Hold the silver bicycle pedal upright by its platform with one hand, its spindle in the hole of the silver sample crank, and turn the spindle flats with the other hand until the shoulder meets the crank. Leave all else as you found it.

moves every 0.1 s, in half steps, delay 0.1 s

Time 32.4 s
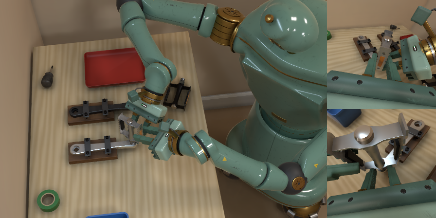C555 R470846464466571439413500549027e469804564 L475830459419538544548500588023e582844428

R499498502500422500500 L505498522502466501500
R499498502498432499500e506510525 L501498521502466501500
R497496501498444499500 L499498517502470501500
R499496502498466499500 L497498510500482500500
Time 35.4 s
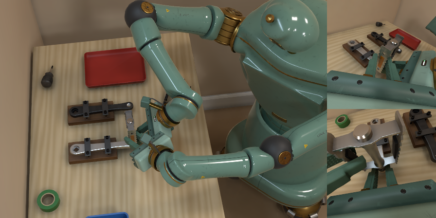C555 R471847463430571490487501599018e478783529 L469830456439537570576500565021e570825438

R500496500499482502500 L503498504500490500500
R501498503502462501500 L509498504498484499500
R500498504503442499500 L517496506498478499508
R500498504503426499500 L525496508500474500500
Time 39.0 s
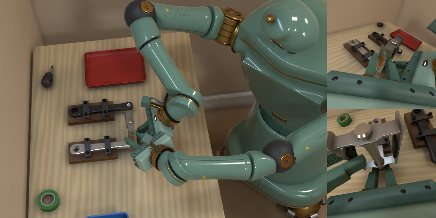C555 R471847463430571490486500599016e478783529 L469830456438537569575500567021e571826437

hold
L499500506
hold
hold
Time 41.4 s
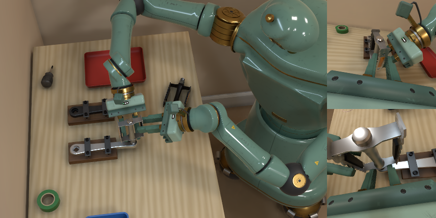C555 R469846464519571432404500474027e470811572 L475830466408537512512500599022e582841427

R503498499498486499500 L498498504500492500500
L500498500500498500508
R503498499
hold
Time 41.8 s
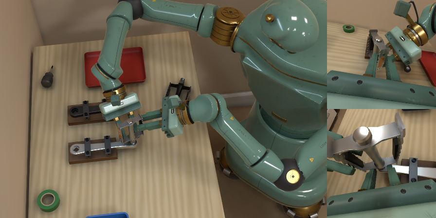C555 R469845464530570435409500458027e469811569 L474830467407537503503500600021e579842430

hold
R504498497500502500484
R504498497500504500500
R504498497499520502500 L503500495500510500500
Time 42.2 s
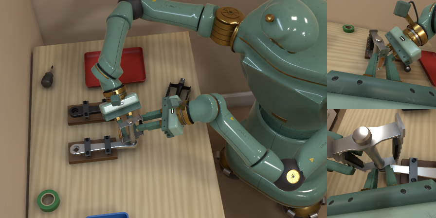C555 R469845464529570435409500459019e469811569 L474830467407537503503500600021e580842430

R504500497501540503500 L504500491500524500500
R504500497501560503500 L507500486501536498500
R504500497499574502500 L507502481501542498500
R504500497497578501500 L504502478500542500500
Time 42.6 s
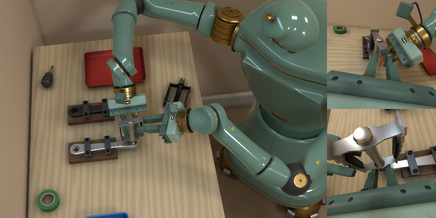C555 R470846464501571430400499498019e470810574 L476830464411538525527500596022e584839423

R504500497497578501500 L500500476500540500500
R502500496498578499500 L496500476500534500508
R502498496497580501500e488460423 L492500476500530500500
R502498496497580501500 L484502479501526498500
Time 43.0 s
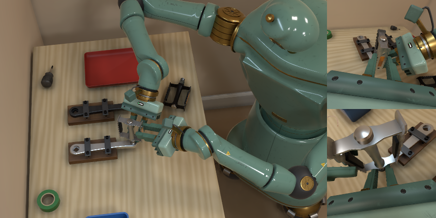C555 R470846464467571438412500548019e469807569 L476829460419537546549500587023e585838421

R501496494496580503500 L479502483501528498500
R501496494496580503500e514434374 L476504491500528500500
R500496496496580503500 L476504495500528500500
R500496496496570503500 L478502500500524500500
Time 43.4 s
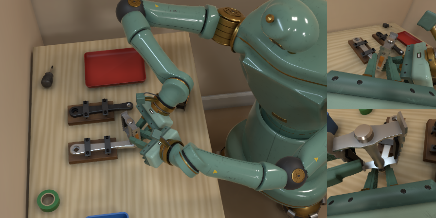C555 R471847464437572469455499589019e470795546 L472830456431537562566500575022e579834427

R497496496496554505500 L482502505500520500500
R498496499496532503500 L492502507500512500508
hold
L497502505
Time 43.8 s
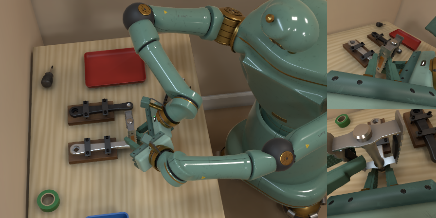C555 R471847463430571490487501599019e476786529 L469830456439537570575500566021e571825436

R497496501501502503500
hold
L499502506
hold
hold
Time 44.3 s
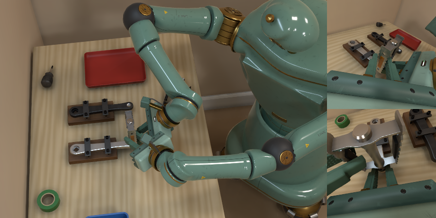C555 R471847463430571490487501599019e477786529 L469830456439537570575500566021e571825437

R500496500501502503510
R502496501501498503509 L499500506
R502496501502484501500 L503500504499494497500
R504496502502464501500 L509498504499486497500
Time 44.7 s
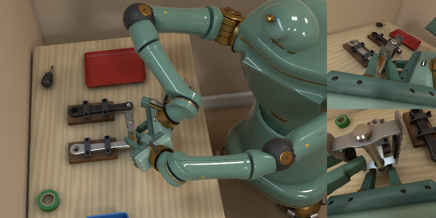C555 R471847463430571489485500599028e476787531 L469830456438537569575500566021e572826435

R503496504502444501500 L517498506500480500500
R500498504500432500500 L523496509502476501500
R498500504501426498500 L523496511502476501500e545528453
R498500504501424498500 L523494513500476500500
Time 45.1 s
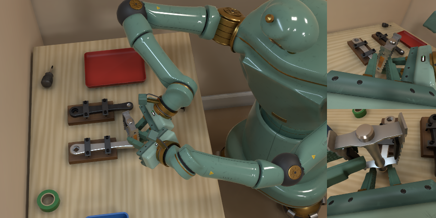C555 R471847464441571462446500584028e469798550 L472830457428538558562500578023e581835425

R499498502500424500500 L521494517500476500508
R500498504500422500500 L518494518503474499500
R501498503501422498500 L513496519502472501500
R499498502499422497500 L508496521502470501500
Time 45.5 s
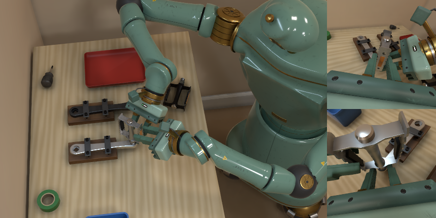C555 R470847464470572437410499543028e469809570 L475830460418538543546500589023e586835419

R497498501499422497500 L504498524500466500500
R497498501499424497500 L499498521501460498500
R498496499498436499500e498500495 L496498518502462501500
R499496497498450499500 L494498513502470501500
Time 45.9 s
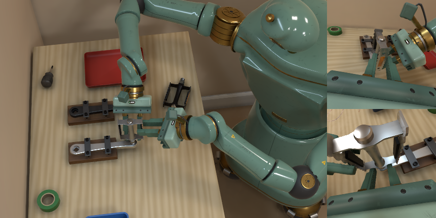C555 R470846464503571430400500496028e470812574 L476830464411538524526500597023e585834420

R501496498498472499500 L497498505500484500508
hold
R502498501
hold
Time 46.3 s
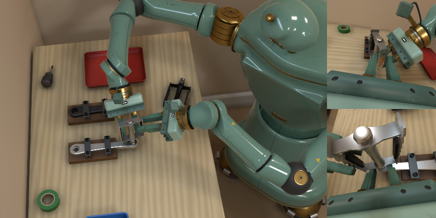C555 R469846464519570431404500473028e470811573 L475830466408538512512500599022e583836424

hold
hold
R500498500500500500481
hold
R500500500
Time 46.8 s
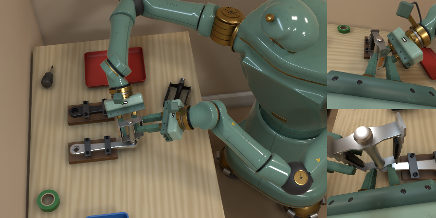C555 R469846464519570431404500474019e470811573 L475830465408538512513500599022e583836423

hold
R502500501500508500500 L501500498500504500500
R502500501500526500500 L503500495500514500500
R503500499501546503500 L503500488500526500500
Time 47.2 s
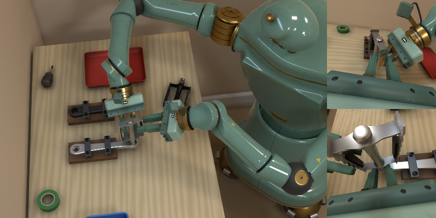C555 R469846464513570430402500482018e470811574 L475830465409538516517500598022e584835422

R503500499501562503500 L504502482501538498500
R503500499500570500500 L501502479501540498500
R503500499498574499500 L499500475500534500500
R504500497498576499500e489466444 L494500475500530500500
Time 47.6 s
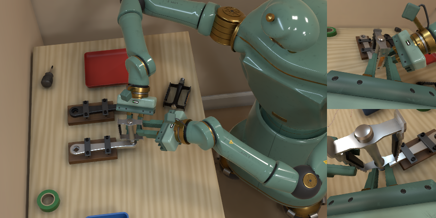C555 R470846465477571433405500532015e470809572 L476830462416538540543500590023e587832418

R501500494498574499500 L491500478502528501500
R501500494499574502500 L484502482502526501500
R499500493499574502500 L481502489500526500508
R499500493496574503500 L477504491501526498500
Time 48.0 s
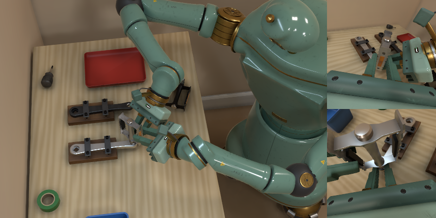C555 R471847464449571452431500572015e468802559 L474830458424537554558500581023e584833421

R496498494496574503500e529436379 L478504496501526498500
R496498494498566504500 L479502499500524500500
R495498496499554502500 L483502503500520500508
R495498497499536502500 L488502506500514500508
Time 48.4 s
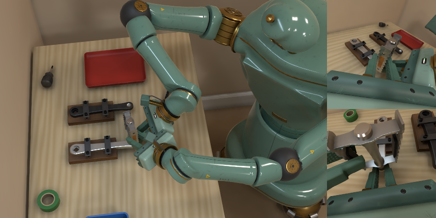C555 R472847464431571486481500598015e476786531 L469830456437537568573500568021e573826433

hold
R496498500499504502500 L497502505498500499508
hold
hold
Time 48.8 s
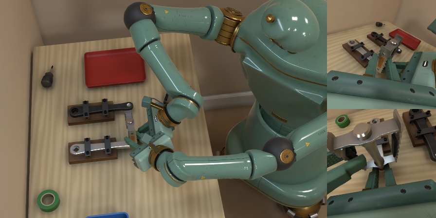C555 R472847463430571490487501599015e477785529 L469830456439537570575500566021e571824436

hold
hold
R495498502502500501512
R493498501
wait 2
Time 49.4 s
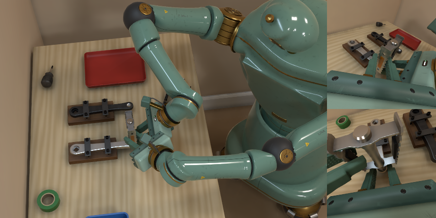C555 R471847463430570490487501599027e477785529 L468830456439537570575500566021e571824436

R500500500503492499500 L501498503498496499500
R501500503503474499500 L507498503498488499500
R501500503503452499500 L515496505500480500508
R501498503503432499500 L523496507502476501500
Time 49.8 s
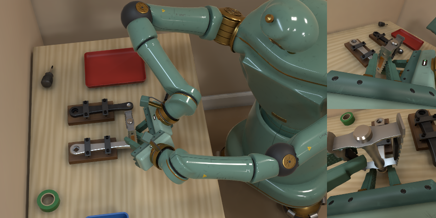C555 R471847463432571481474501596027e475787532 L469830456435538566571500571021e573826433

R500498504503420499500 L526494510502474501500e549520444
R500498504501416498500 L527494513501472498508
R501498503501416498500 L524494516503474499500
R499500502503414499500 L517494519502474501508
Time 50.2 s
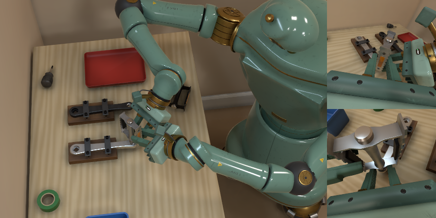C555 R470847464453571448426500567027e468801555 L474830458423538551555500584023e584831421

R499500502501418498500 L512496521500470500500
R499500502499420497500 L508498524500466500500
R499498502498426499500 L504498524502466501500
R497496501498438499500 L500498518502468501500
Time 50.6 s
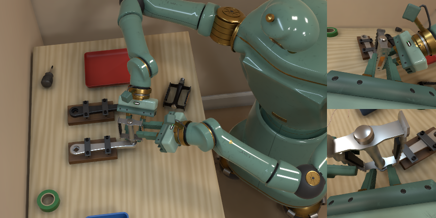C555 R470846464489571431401500515027e470810573 L476830462413538532535500594023e588828417

R500496500499454497500 L498498510502474501500
R501498498498474499500 L497498505502486501508
hold
R502498501
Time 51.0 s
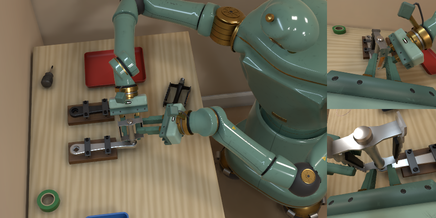C555 R469846464509570429401500488027e470812574 L475830465409537519521500598022e585829419

hold
hold
hold
R501500498500500500484
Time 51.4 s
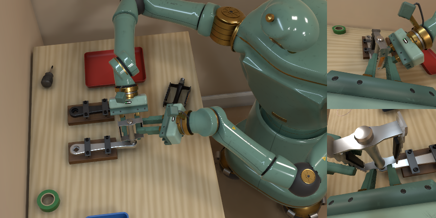C555 R470846464509570429401500488027e470812574 L475830465409537520521500598022e586829419

R499500497500504500500 L501498498500502500500
R501500498502520501500e501488503 L503500495500512500500
R501500498502540501500 L502500490500522500500
R501500498499558502500 L501500483501530498500
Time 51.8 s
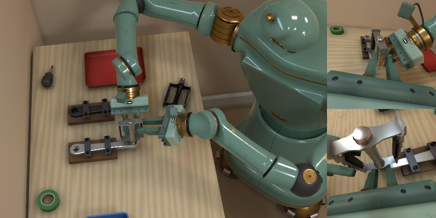C555 R470846464502571429400500498019e470811574 L476830464411537525527500596022e586828418

R501500498499568502500 L501500480499534497500
R501500498499576502500 L495500478500532500500
R501498498499580502500 L491500478500530500500
R500498496497582501500e491448403 L484500479500528500500
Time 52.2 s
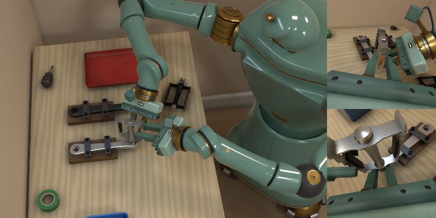C555 R470847464466571438412500548019e469807569 L476830460419537545549500587023e588827416

R500498496496580503500 L480502486500528500500
R498498495496582503500 L477504489502528501500
R497498496496580503500 L476504495501528498500
R497496496496570503500e537438394 L477504498501526498500
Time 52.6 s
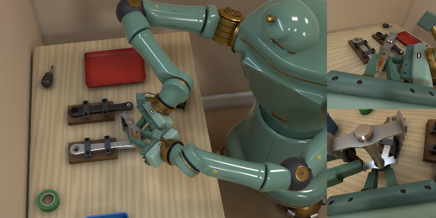C555 R471847464437571469455500589019e470795546 L472830456430537562566500575022e581829423

R496496498498554504500 L483502503500520500500
R496496498498532504500 L492502507500512500508
R496496500499512502500
hold
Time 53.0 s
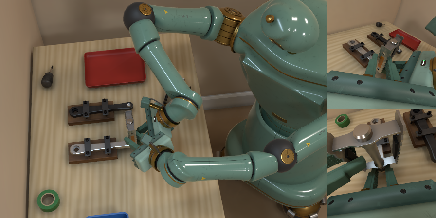C555 R471847463430571490487500599019e477785529 L469830456439536570575500566021e572823435

L498500508498500499508
hold
hold
R499496502499502502510 L499500506
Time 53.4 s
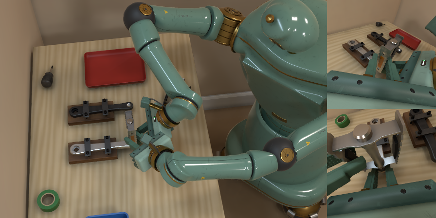C555 R471847463430571490487500599019e477785529 L469830456439537570575500566021e571823435

R502496501499498502509 L499500506501498498500
R504498502502482501500 L503498504498492499500
R504498502502462501500 L511498505498484499500
R501498503503440499500 L519496507500478500500
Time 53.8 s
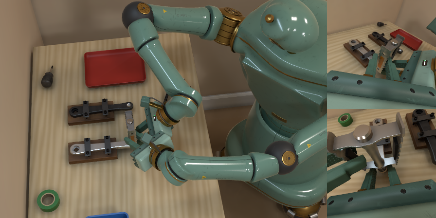C555 R471847463431571485478500598028e476786531 L469830456436538567573500569021e573824433

R500498504501424498500 L524496509503474499500e552520436
R499498506501418498500 L525494512501472498500
R500498504500418500500 L525494517500472500508
R498500504500416500500 L522494519502474501500
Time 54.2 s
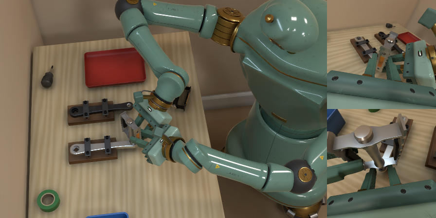C555 R470847464449571452431500573028e469799552 L473830457424538552557500582023e583828421

R498500504501414498500 L516496523502472501500
R496500503501416498500 L508498524500468500500
R497498501501422498500 L506498525501466498500
R497496501498434499500 L503498521503468499500
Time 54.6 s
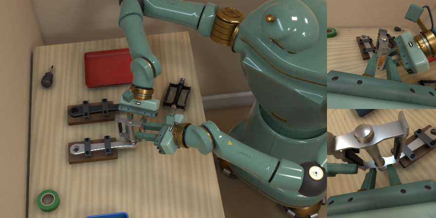C555 R470847464485571432402499521028e470810572 L476830461414538534537500593023e589821415

R498496499498446499500 L499498515502470501500
R500498500498466499500 L498498508501480503500
R502498501500484500500
L500498500
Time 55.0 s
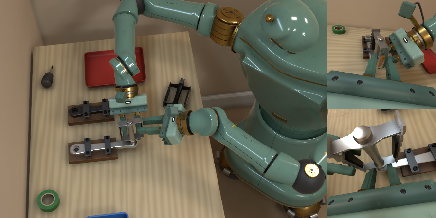C555 R469846464508570429401500488028e470812575 L476830465409537519521500598022e586821417

R501498498500500500500
R500500500
R502500501500500500481
R502498501e501492503
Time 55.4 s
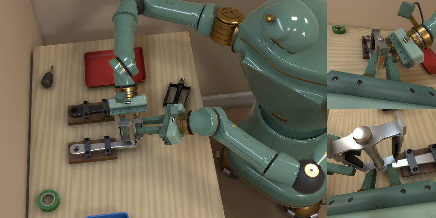C555 R469846464509571430401500488018e470812574 L476830465409537520521500598022e586821417

hold
R501498498
R501498498500502500500
R501498498500516500500 L500498496501508498500
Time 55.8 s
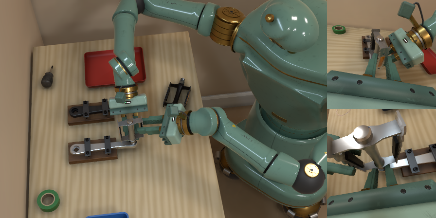C555 R469846464509571430401500488018e470811574 L476830465409537520521500598022e586821417

R500500500500536500500 L502500492501520498500
R503500499499554502500 L502502486500530500500
R503500499499566502500 L501500479500534500500
R503500499499574502500 L496500476500534500500
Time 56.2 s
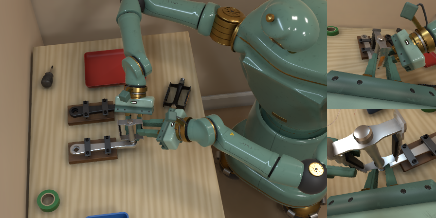C555 R470846464487571431402499518018e470810574 L476830463414537534536500593023e588818415

R502498496497578501500 L492498476500532500500
R501498494496582500500e490450404 L484500479500530500500
R499500493497582501500 L479500483502530501500
R497500492497582501500 L477502489502528501500
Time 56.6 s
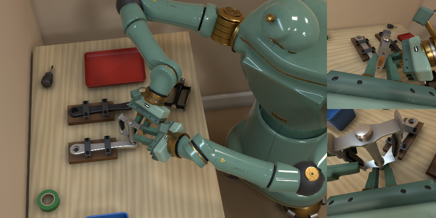C555 R471847464451571449428500570015e468803561 L474830458424538553557500582023e586824417

R497500492496580503500 L476502495502528501500
R496500494498570504500e536438387 L477502498501526498500
R495500496499558502500 L480504504501522498500
R495498497497538501500 L488504506500514500500
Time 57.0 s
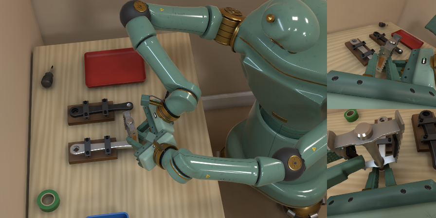C555 R472847464431571483476500597015e473789535 L470830456436537567572500569022e576825429

L495504506500506500508
hold
hold
L499500506
hold
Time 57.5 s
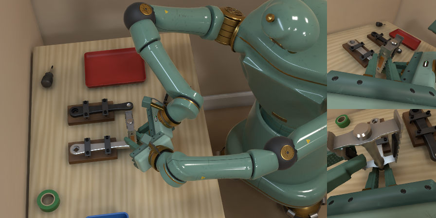C555 R472847463430571490487501599015e477785529 L469830456439537570575500566021e572822435

hold
R494498499502502501512
hold
R493500501
hold
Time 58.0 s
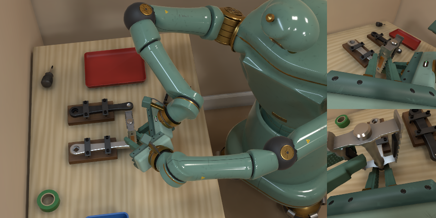C555 R472847463430571491487501599015e477785528 L469830456439537570575500566021e572822435

hold
hold
R499500502503496499500 L502500505498498499500
R499500502503482499500 L505498504498492499508
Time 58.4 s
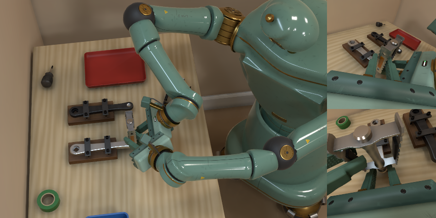C555 R471847463430570489486501599027e477786529 L469830456439537570575500566021e572822435

R499500502503464499500 L511498505498484499500
R501500503503444499500 L519498507500480500500
R500500504503428499500 L524496509502476501500e553512435
R500500504503422499500 L525496512503474499500
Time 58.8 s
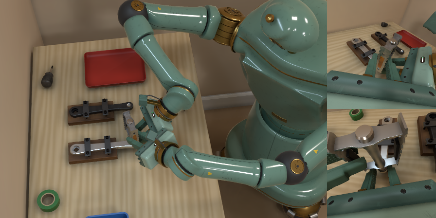C555 R470847463438570465451500587027e470795545 L471830456429538559564501577022e581826423

R500498504503422499500 L524494514501474498508
R498498504501420498500 L521494517500476500500
R501500503501420498500 L517494519502474501500
R501500503501420498500 L512498521502472501500
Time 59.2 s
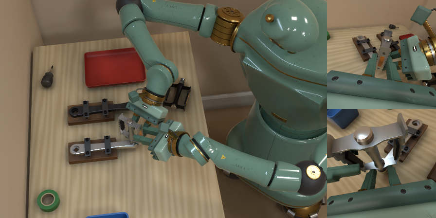C555 R470847463463571440415500553027e468805562 L475830459420538546550500587023e587822416

R501498503501422498500 L508500524501470498500
R499498502501422498500 L503500526501466498500e491472509
R497498501499428497500 L498500523500462500500
R498496499499436497500 L494498513502462501500
